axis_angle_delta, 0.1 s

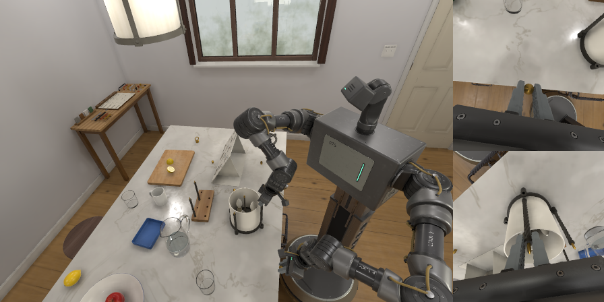R 408 -182 228, 14 -32 -94, 91 42 -1, 14. L 527 92 185, 30 -38 -88, -78 -62 0, 16. Base. Camera 859 358 1153, -36 -68 -64, -84 53 -9

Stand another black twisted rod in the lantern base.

right position: -0.1 0.0 -1.1; rotation: 0.74 -0.65 0.15 0.1; gripper: 0.0
left position: 0.0 0.0 0.0; gripper: 0.0
base: 0.0 0.0 0.0
